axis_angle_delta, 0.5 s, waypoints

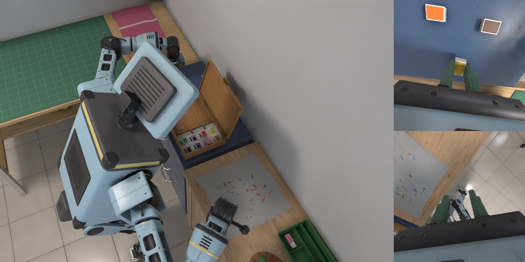R 295 -440 178, 1 0 -100, -65 -76 -1, 40. L 496 501 49, 0 0 -100, -100 10 0, 21. Base. Camera 31 -759 1445, 25 50 -83, 91 -42 1

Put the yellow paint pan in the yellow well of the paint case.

right position: 0.0 0.0 0.0; rotation: 0.13 0.99 -0.01 0.3
left position: 0.2 -8.7 3.2; rotation: 0.25 0.90 0.36 0.1; gripper: 0.0
base: -0.1 0.0 0.0
